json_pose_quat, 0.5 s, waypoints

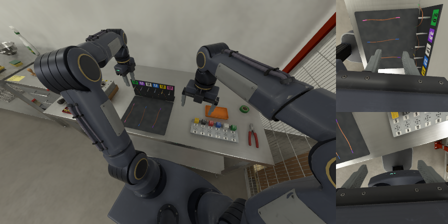R 374 49 1159, 0 0 -100, 0 -100 0, 110. L 433 456 1126, 0 0 -100, 100 6 0, 45. Camera 39 32 1546, 54 25 -80, 42 -91 0
{"right": {"position": [0.374, 0.049, 1.159], "rotation": [0.001, 1.000, 0.000, -0.001], "gripper": 0.110}, "left": {"position": [0.433, 0.456, 1.126], "rotation": [0.000, 0.685, 0.728, 0.002], "gripper": 0.045}}

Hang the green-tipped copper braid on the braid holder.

{"right": {"position": [0.374, 0.049, 1.160], "rotation": [0.000, 1.000, 0.000, 0.000]}, "left": {"position": [0.432, 0.455, 1.127], "rotation": [0.000, 0.685, 0.728, 0.001]}}
